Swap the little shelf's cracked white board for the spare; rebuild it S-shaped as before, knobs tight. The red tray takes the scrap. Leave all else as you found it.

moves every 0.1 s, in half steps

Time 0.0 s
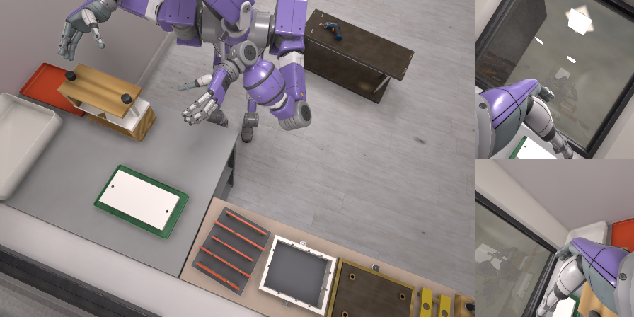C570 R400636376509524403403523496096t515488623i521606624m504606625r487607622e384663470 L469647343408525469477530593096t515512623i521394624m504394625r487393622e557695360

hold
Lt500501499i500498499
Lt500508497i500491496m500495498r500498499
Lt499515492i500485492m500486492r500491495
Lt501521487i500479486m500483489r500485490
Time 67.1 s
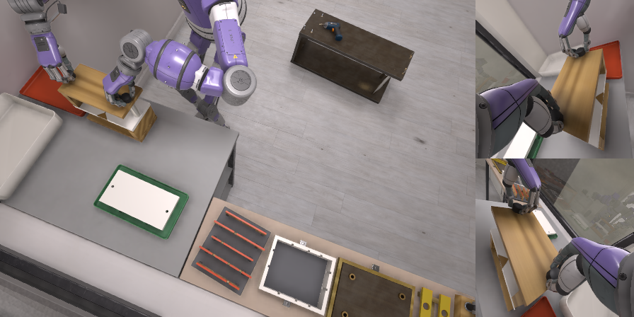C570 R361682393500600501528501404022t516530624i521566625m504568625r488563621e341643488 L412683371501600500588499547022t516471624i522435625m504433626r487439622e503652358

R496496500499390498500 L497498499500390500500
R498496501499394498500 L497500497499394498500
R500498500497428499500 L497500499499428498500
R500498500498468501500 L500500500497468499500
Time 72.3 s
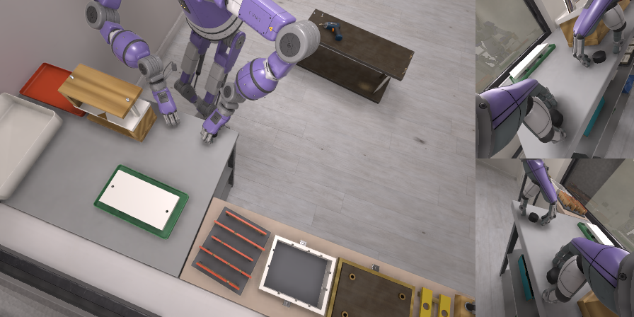C570 R440737384500600500536500407055t515511624i521584625m504577625r488578621e377683460 L482737365501600500575500566052t515485624i521419625m504417625r487421622e545629377

R500476500t500504500i500499500 L500474500t500511500i500491500m499493500r500489500
R499454503499502498500i500495500 L496452500t500516500i500485500m500486500r500484500e522466524
R495434510498506494500t500502500i501494500 L487426494499502503500t500518500i500483500m500483500r500484499
R493434520497510488500e470490516 L471416488498504505500t500518499i500487500m500483500r500483499
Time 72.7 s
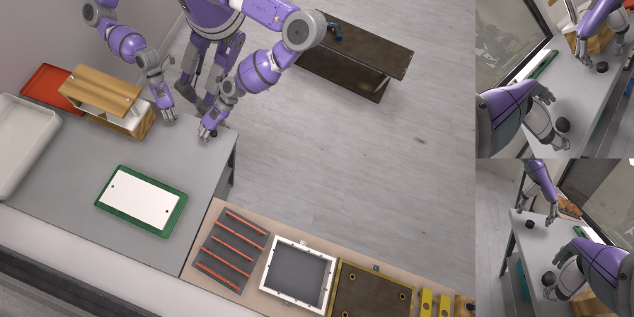C570 R440730385502600500535499406050t515515624i521580625m504579625r488579621e375682460 L481729364500600500575500566081t515500624i521405626m504405626r487405622e548623381

R489448532496516478500e469502540 L452414476496508506500t500518495i500484495m500483496r500482496
R486470542495520472500 L436422469495512509500t500516493i500483492m500483493r500483494
R483482545496522469500 L428424464495512509500t501517491i500482489m500484491r500484491
R485484544496522469500 L428426464493512509500t499516489i500481487m500485490r501486490
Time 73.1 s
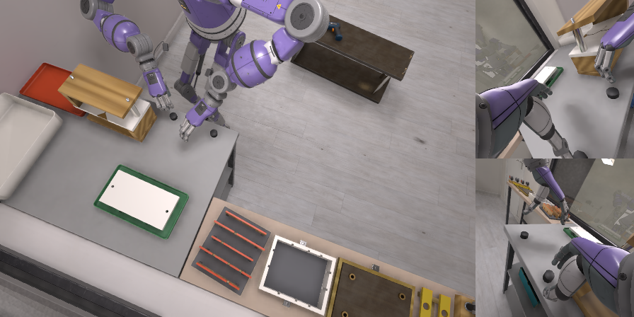C570 R438721394522597494519490402048t515515624i521578625m504579625r488579621e369684471 L467710358494600496580507559096t516525617i521382617m504382618r487382615e548617383

R486484546495524470500 L428426464494512511500t499513490m500487490
R488484546495522472500 L430428465494510511500r500491493
R487486544495522472500 L428426464494510511500t500503497
R486486542496520474500 L426426465493510509500t501501499
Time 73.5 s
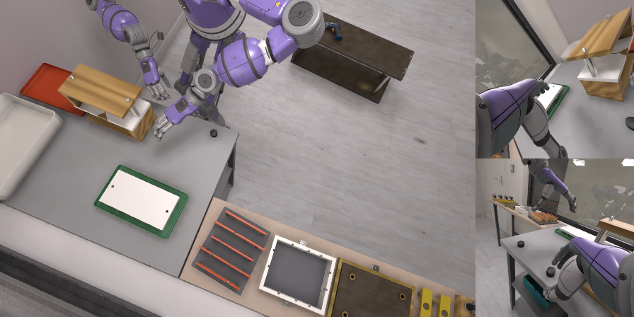C570 R436717402539591486501484401048t515515624i521578625m504579625r488579621e368687489 L453695350487599492584515552096t515534608i521372609m504371610r488371606e545616380

R489490532496516480500 L424428470495508509500r500499499
R494492522497510486500 L418430478497506508500
R497498510 L413440491497498508500
R499500503499502498500 L405448505498492505500
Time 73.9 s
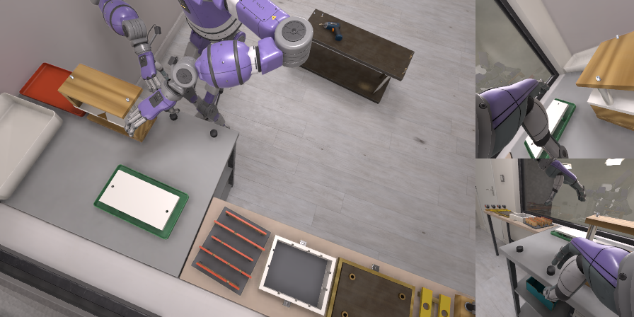C570 R435716406546587481493482402048t515515624i521578625m504579625r488579621e368688499 L435682347482598490584521551096t515535608i521372609m504371609r488371606e540626373

L402462524500484500500
L401472539503478497500
L403484553505472496500e355612447
L406492563506468493500
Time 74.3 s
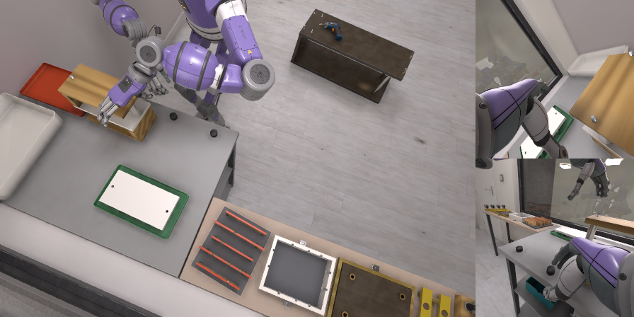C570 R435716406545587481493483402048t515515624i521578625m504579625r488579621e368688499 L416677356485598490575518564096t515535608i521372609m504371609r488371606e518650362

L412500567508466493500
L414504570507466491500
L414504570507466491500
L412504571507468491500e331510519
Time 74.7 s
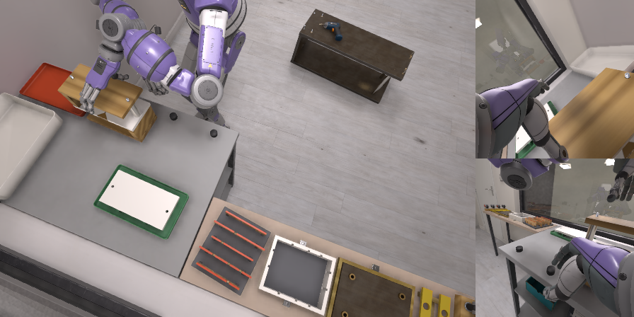C570 R435716406545587481493483402048t515515624i521578625m504579625r488579621e368688499 L399677370493600494558509581096t515535608i521372609m504371609r488371606e482662360

L411504569508468493500e351466514
L412510567506470493500e367424507
L418522558504478494500e393422512
L427532544503486497500e419442519
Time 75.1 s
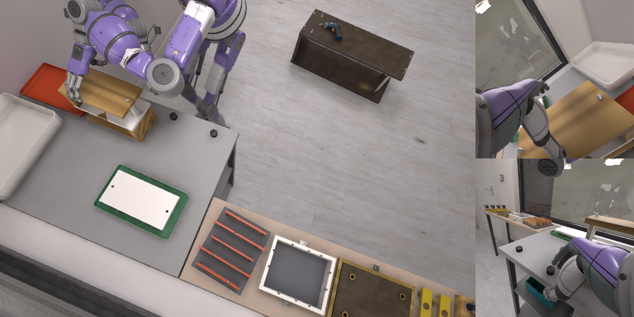C570 R435716406545587481493482402048t515515624i521578625m504579625r488579621e368688499 L381680383499600496542504591096t515535608i521372609m504371609r488371606e454651363

L443536531e445466517
L462528517e468480512
L482514509e487490505
hold
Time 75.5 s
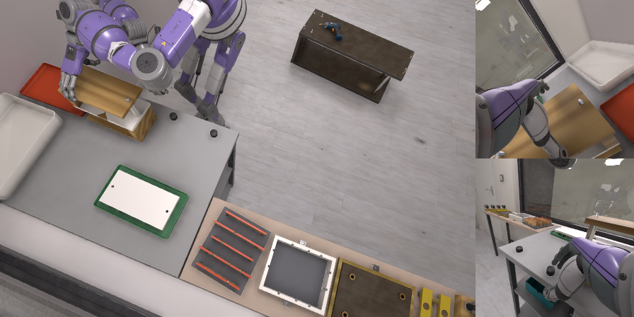C570 R435716406545587481493482402048t515515624i521578625m504579625r488579621e368688499 L375685387499600497541503591096t515535608i521372609m504371609r488371606e446646367

hold
L499500498
hold
hold
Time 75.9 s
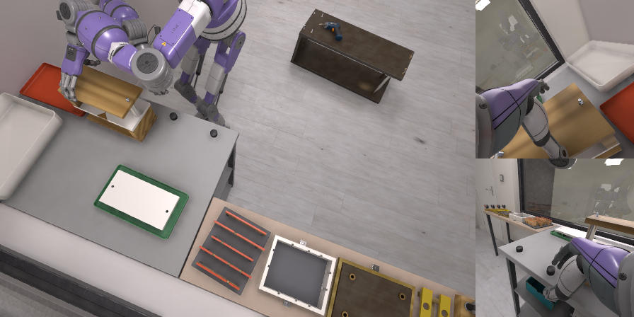C570 R435716406546587481493483402048t515515624i521578625m504579625r488579621e368688499 L374685387499600497541503591096t515535608i521372609m504371609r488371606e446646366

L503512501t500499500i500501500m500501501r500501501e501494497
L503526503e499490498
L503532503t500499501e501496497
L503530501t500498502i500502502m500503502r500502502
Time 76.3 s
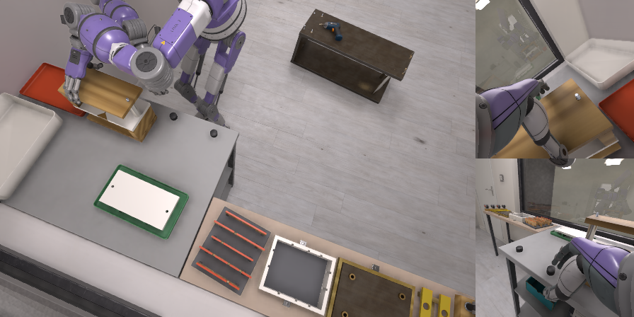C570 R435716406545587481493483402048t515515624i521578625m504579625r488579621e368688499 L375690387499600497541503591096t515534608i521373609m504372610r488372607e446645366

L502520499t500492507i500508507m500508507r500508506
L499508498t500489509i500511509m500512510r500512509
L499502496t500489508i500512509m500512509r500512509
Lt500496503i500500499m500513508r500508506
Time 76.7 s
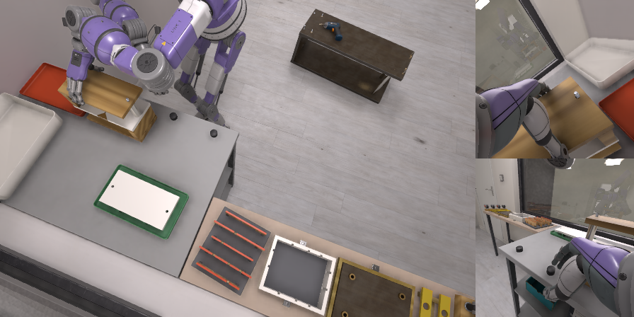C570 R435716406545587481493482402048t515515624i521578625m504579625r488579621e368688499 L375691386498600497541504591096t515530614i521379616m504381619r488381615e447646366

L499506498t500497500i500505502m500501499r500502501
R500500500 L500508500t500496501i500505501r500503501
L500508500t499492504i500509505m500502499
L500506500i500510505m501505501r500503501
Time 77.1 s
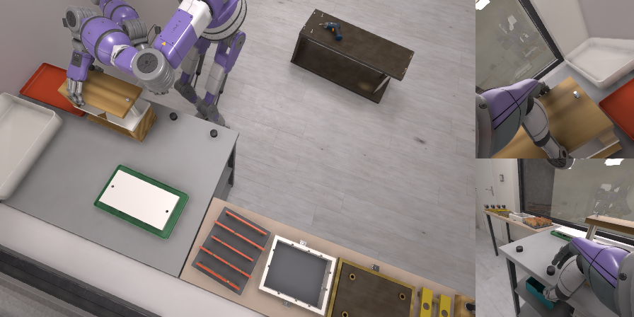C570 R435716406545587481493482402048t515515624i521578625m504579625r488579621e368689499 L375692386498600497541504591096t516526615i521380615m504381618r487381615e447646366

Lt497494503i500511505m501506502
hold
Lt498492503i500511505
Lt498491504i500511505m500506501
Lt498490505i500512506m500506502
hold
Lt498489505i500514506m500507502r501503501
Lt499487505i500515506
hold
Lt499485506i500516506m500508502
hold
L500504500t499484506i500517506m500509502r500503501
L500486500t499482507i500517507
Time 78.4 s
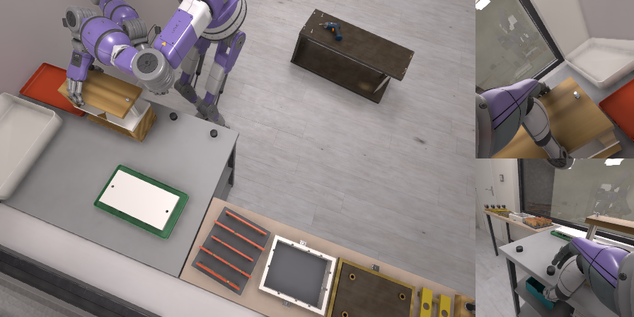C570 R435716406545587481493483402048t515515624i521578625m504579625r488579621e368689499 L375691386498600497541504591096t515525616i521381616m504382619r488382615e447646366

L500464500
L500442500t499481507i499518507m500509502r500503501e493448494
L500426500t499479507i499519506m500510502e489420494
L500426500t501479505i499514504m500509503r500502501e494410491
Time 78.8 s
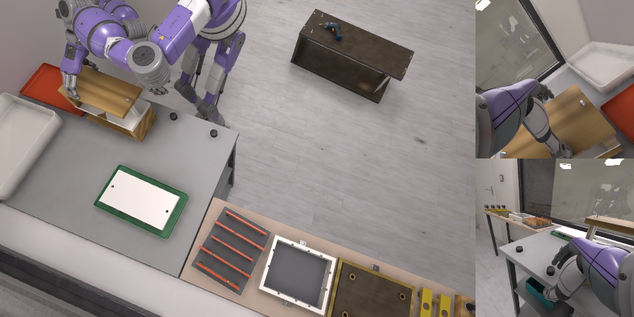C570 R435716406545587481493482402048t515515624i521578625m504579625r488579621e368688499 L375681386498600497541504591096t514509622i521398623m504391621r488384616e446637365

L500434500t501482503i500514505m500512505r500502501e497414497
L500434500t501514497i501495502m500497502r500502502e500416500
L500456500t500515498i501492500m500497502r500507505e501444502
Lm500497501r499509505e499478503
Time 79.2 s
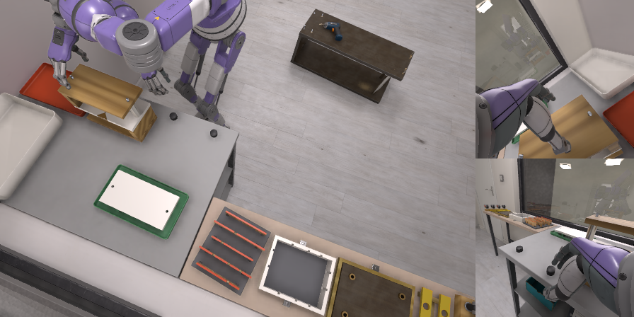C570 R435716406545587481493482402048t515515624i521578625m504579625r488579621e368688499 L375669386498600497541504591091t515504624i521401626m504396624r488386617e446621364

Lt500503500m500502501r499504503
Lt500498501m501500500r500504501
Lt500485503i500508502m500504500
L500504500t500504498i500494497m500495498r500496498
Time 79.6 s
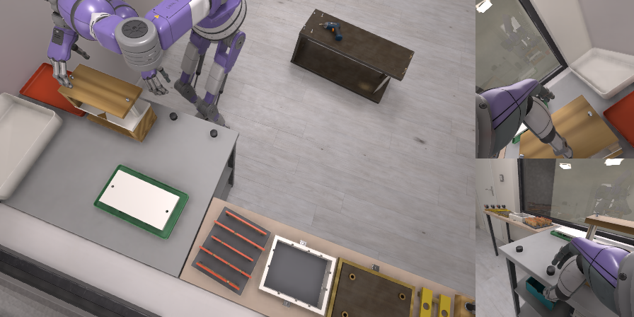C570 R435716406546587481493483402048t515515624i521578625m504579625r488579621e368688499 L375669386499600497541503591096t515510624i521397625m504395625r488394621e446621364

L501522502t500512494i500487493m500489494r500489495
L501540502t500521491i500480489m500483491r500486492
L501552502t500520489i500480486m500483488r500486490
L503554501t500515490i500485489m500486490r500486489
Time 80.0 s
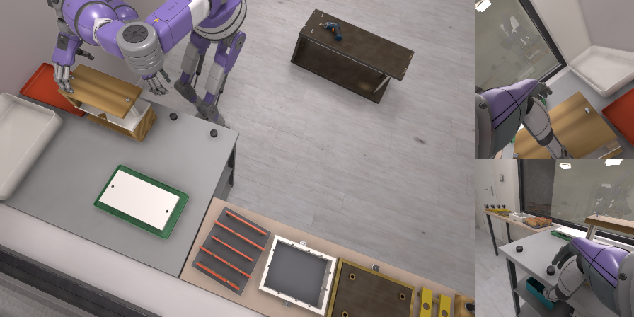C570 R435716406545587481493483402048t515515624i521578625m504579625r488579621e368688499 L375675387499600497541503591096t515525616i521381616m504380617r488381614e445625364

L503552501t499508493i500491493
L501540502t500504495m500496497e495516504
L501526502500498500500
hold
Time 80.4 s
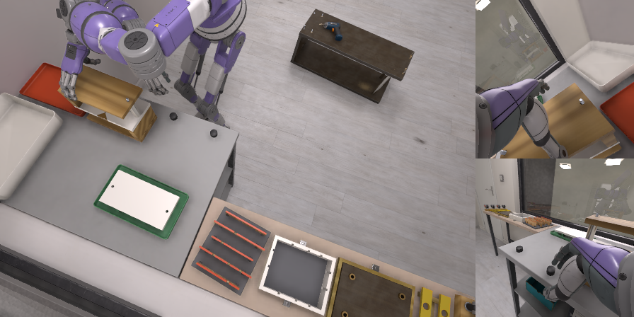C570 R435716406545587481493482402048t515515624i521578625m504579625r488579621e368688499 L375684387499600497540503591096t515535608i521372609m504371610r487371606e445629365

R500500500
hold
L500504500r500501501
L501516502t500499501i500501501m500501501
L501528504
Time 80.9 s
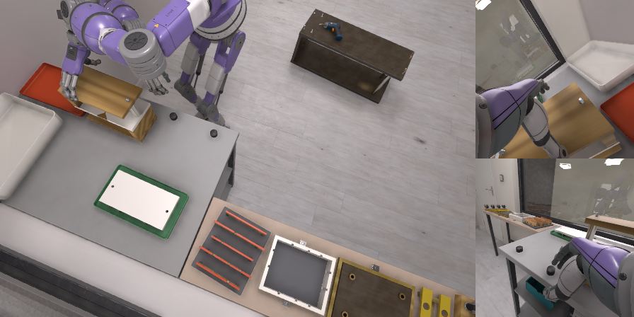C570 R435716406545587481493483402048t515515624i521578625m504579625r488579621e368688499 L375685387499600497540503592096t515535608i521372609m504372610r487371606e445630365

L501532504
L501530502t500497503i500504503m500504503r500504503
Lt500491507i500509507m500509507r500509508
L499506498t500488509i500512509m500512509r500512509
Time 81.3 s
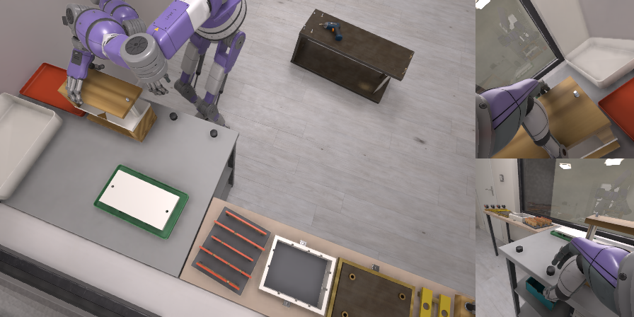C570 R435716406545587481493483402048t515515624i521578625m504579625r488579621e368688499 L375691387499600497540503592096t515531611i521376612m504375613r488375610e445633365

L499502498t500490507i500501501m500507505r500512509
L499504498t500495504i500502500m500500499r500502501
Lt500492503i500507502m500502499r500504501
L500506500500500500500t501481507i499516506m500507500r500505502
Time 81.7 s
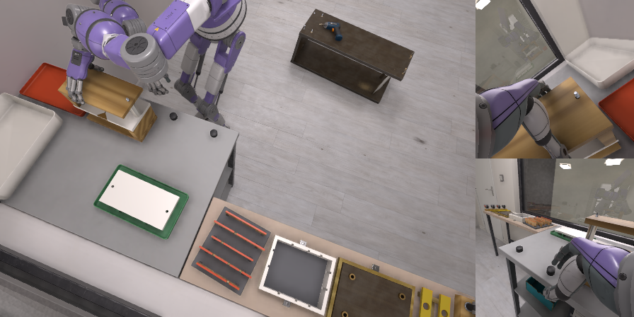C570 R435716406545587481493483402048t515515624i521578625m504579625r488579621e368688499 L375691387499600497540504592096t515526616i521379614m504379616r487380614e445633365

L502506499t501473509i499519507m500511502r500506502
hold
Lt500471509i500520508m500511504r501506502
L500506500r501505502
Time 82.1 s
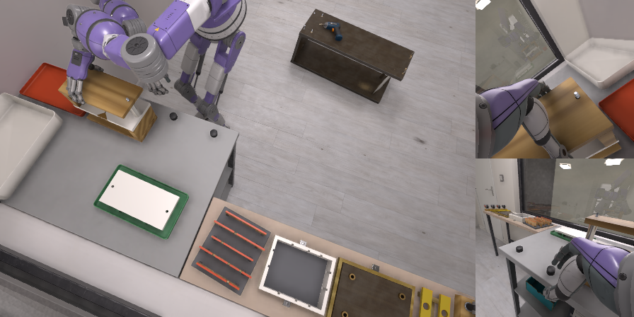C570 R435716406545587481493483402048t515515624i521578625m504579625r488579621e368688499 L375691387498600496540504591096t516524616i521381615m504381617r487381614e445633365

Lt500472509r501504502
Lt499473509m500512504
hold
L502502499i500521507r500506502
L502498499
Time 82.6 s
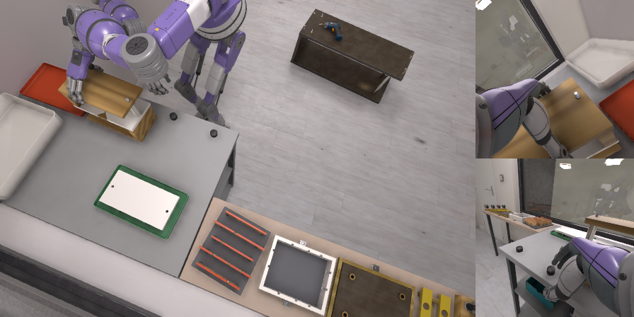C570 R435716406545587481493483402048t515515624i521578625m504579625r488579621e368688499 L375691387498600496540504592096t515523617i521381616m504382618r488381614e445633365

L500492500
L500484500
L500476500
L501474502
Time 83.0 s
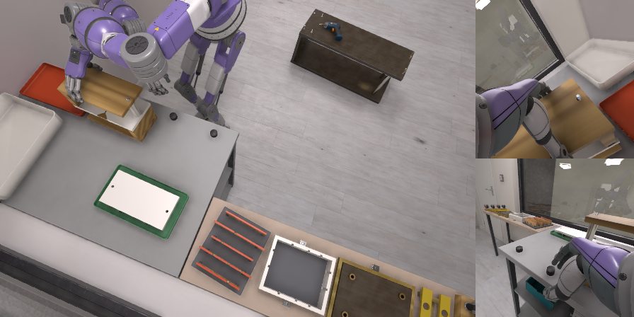C570 R435716406546587481493483402048t515515624i521578625m504579625r488579621e368688499 L375688387499600497540503591096t515523617i521383617m504383618r487382615e445632365

hold
L501488502
hold
hold
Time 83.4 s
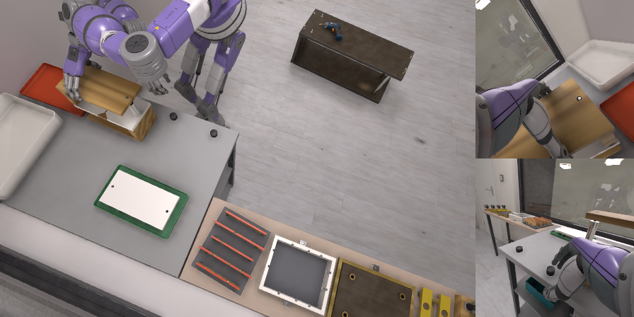C570 R435716406545587481493483402048t515515624i521578625m504579625r488579621e368688499 L375686387499600497540503591096t515523617i521383617m504383618r487382615e445631365

L499484498502500499500e500486500
L499472498504500499500t499475507r501504502e503480497
L499458498504500499500e503474497
L499452498e500474500
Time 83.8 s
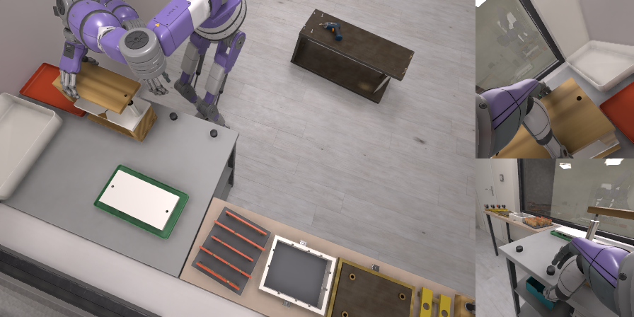C570 R435716406545587481493483402048t515515624i521578625m504579625r488579621e368688499 L375680387499600499541501591096t515523617i521383617m504383619r488383615e446628364

L497442499e502470499
L500442500e499468503
L500450500e499472503
L500454500
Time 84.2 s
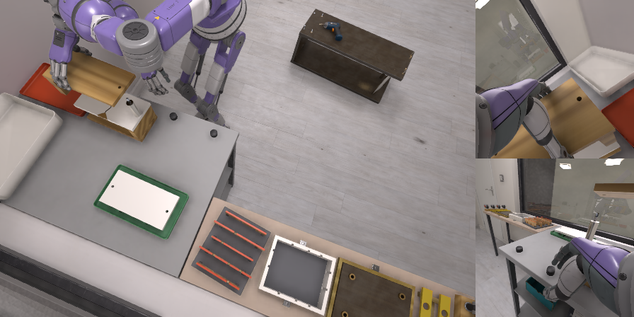C570 R435716406545587481493482402048t515515624i521578625m504579625r488579621e368688499 L375670387499600499540501591096t514523617i521384617m504383619r488383615e446622364

L500474500
L500488500
hold
hold
L500478500t501475508i499518506r500505502e504474500
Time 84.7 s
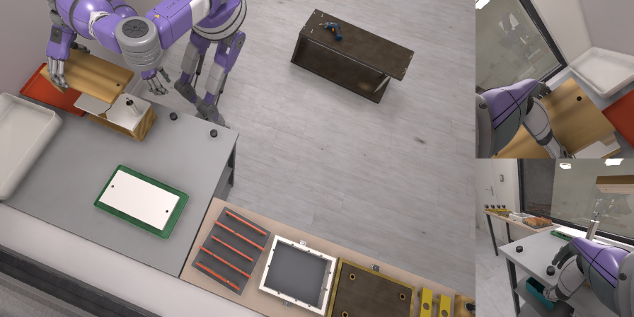C570 R435716406546587481493483402048t515515624i521578625m504579625r488579621e368688499 L375667387499600499540501591096t514523617i521384617m504383619r488383615e446620364

L504456499e506450504
L516442487e524448495
L536448471503500501500e543468483
L560468451e573488467
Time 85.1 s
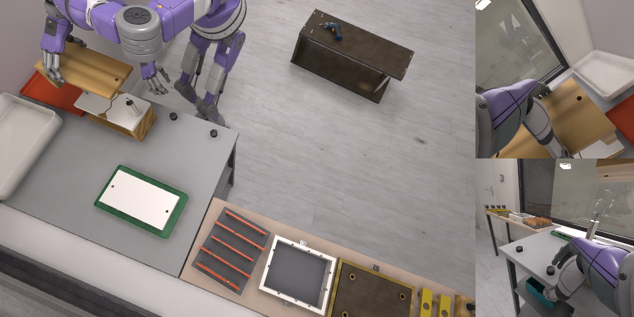C570 R435716406546587481493482402048t515515624i521578625m504579625r488579621e368688499 L377659385499600499540501591096t516524617i521384617m504384619r488384616e450612363

L578488437501500502500e597504458
L587500431501500504500t498474508e609508461
L589504431
L588500429501500504500
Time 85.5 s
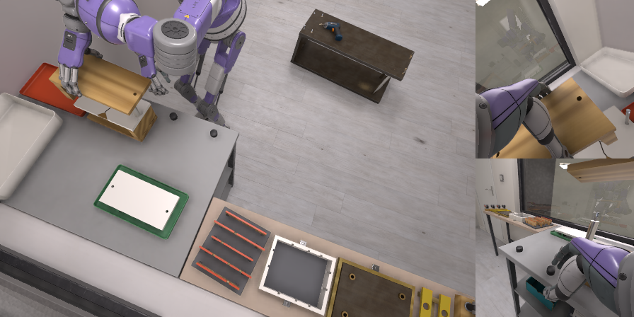C570 R435716406546587481493483402048t515515624i521578625m504579625r488579621e368688499 L392657372497600501540500591096t515524617i521384617m504384619r487384616e472614355

L586500430
L590502428501498502500
L589502431501498502500
L589502431503500503500
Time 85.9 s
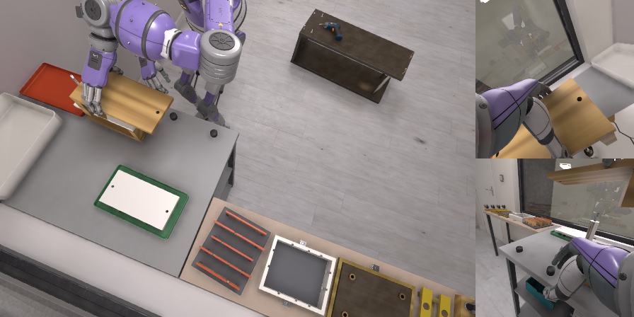C570 R435716406546587481493483402048t515515624i521578625m504579625r488579621e368688499 L412658356494600502540501592096t515524617i521384617m504384619r487384616e497618353

L587502431
L586514430501500504500
L581528434502498506500
L566558448503498507500
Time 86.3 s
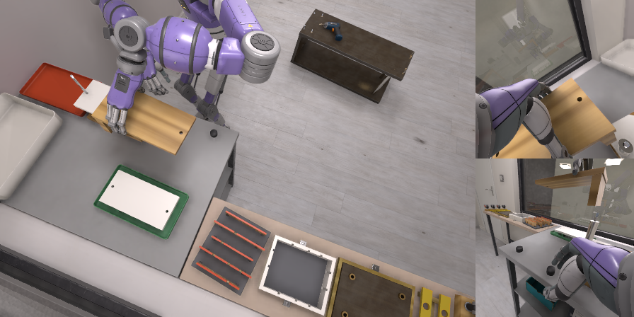C570 R435716406546587481493483402048t515515624i521578625m504579625r488579621e368688499 L429661342491600504540500591096t515523617i521385617m504384619r487384616e519624359

R497498499 L546582465504500509500
R482488492502502499500 L525604482504500509500
R463474482505506496500 L510608494504500511500t502469505i500519506m500511503
R440458472510510494500 L502614499504500511500t502478501i500517506m500513505r500502501
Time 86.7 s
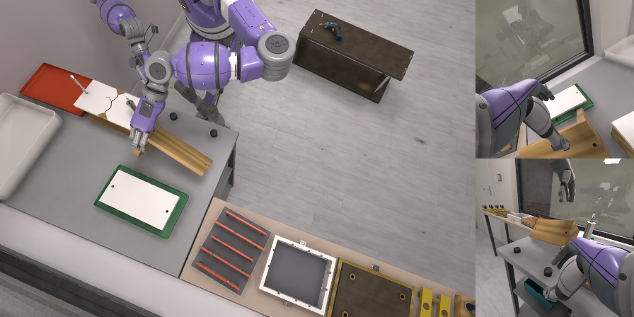C570 R431713405546587482491484402048t515515624i521578625m504579625r488579621e366686498 L435680337484599507540500592085t514498625i520402623m504394621r488387617e529629364

R426450465512512493500 L500612500504500511500t501522493i501492501m500493500r500498500
R445462474 L501576502t500525497m500495502r500501502e497510499
R479486489 Lt499515499i500493498m500502501r500513504
Lt500503500i500498499m500504502r500508504
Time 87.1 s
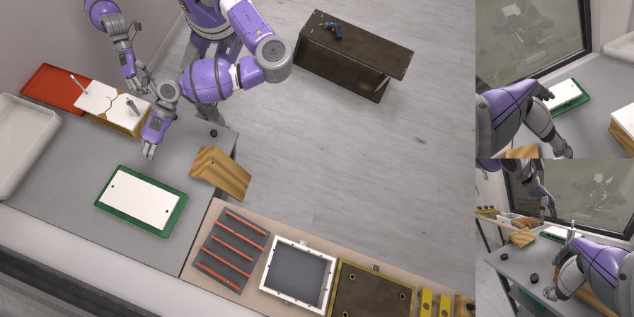C570 R421706400548586484486490402048t515515624i521578625m504579625r488579621e360681494 L435695337480598509540500591096t515512623i521396625m504393624r488390619e529631364

Lt500501500i500498499m500500501r500503502
R500500500 Li500495499
hold
L500500500i500499500
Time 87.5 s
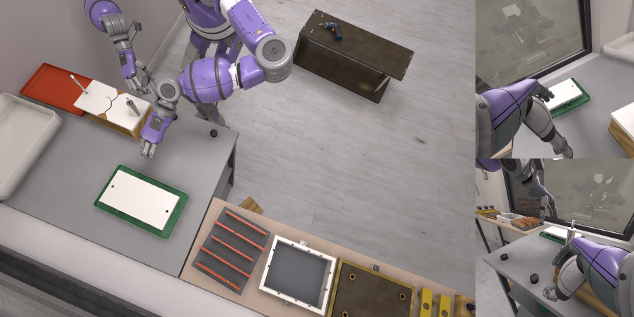C570 R421706400548586484486490402048t515515624i521578625m504579625r488579621e360681494 L435695337480598509540500592096t515513623i521394624m504393625r488393621e529631364

hold
hold
hold
hold
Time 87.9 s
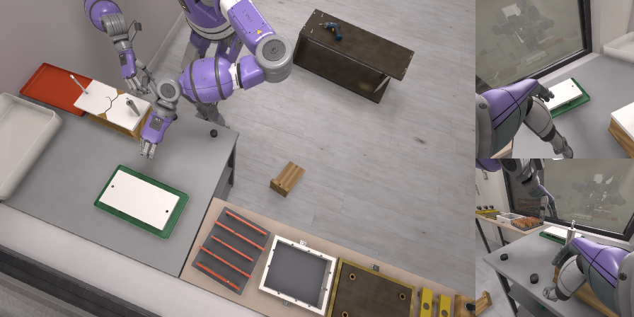C570 R421706400548586484486490402048t515515624i521578625m504579625r488579621e360681494 L435695337480598509540500592096t515513623i521394624m504393625r488393621e529631364

hold
hold
hold
hold
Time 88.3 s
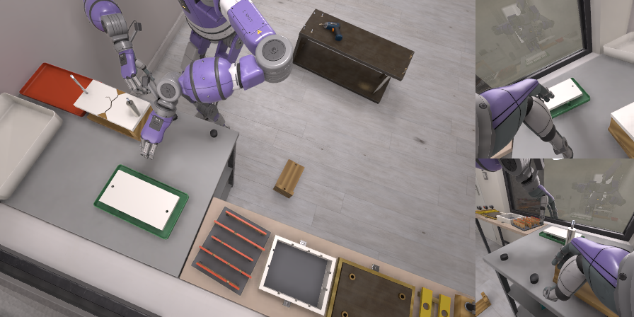C570 R421706400548586484486490402048t515515624i521578625m504579625r488579621e360681494 L435695337480598509540500592096t515513623i521394624m504393625r488393621e529631364

hold
hold
hold
R494496491 L492508486499500498500t500504497i500495497m500495497r500495497
R486492482502502499500 L483516468498500494500t500510494i500489493m500490493r500489494
